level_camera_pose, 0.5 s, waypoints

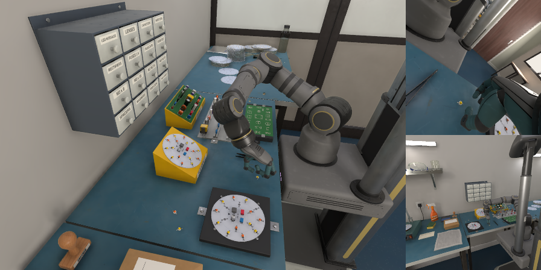R 164 466 460, 0 100 -1, 85 0 -53, 12, tips 14 22 91, 14 57 92, 5 37 62. Base. Camera 488, 1 58 82, 100 -1 0
R541616365500600499585500447012t500500500i500500500m500500500 B500500500

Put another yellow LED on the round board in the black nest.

R543619367501600500589499455012
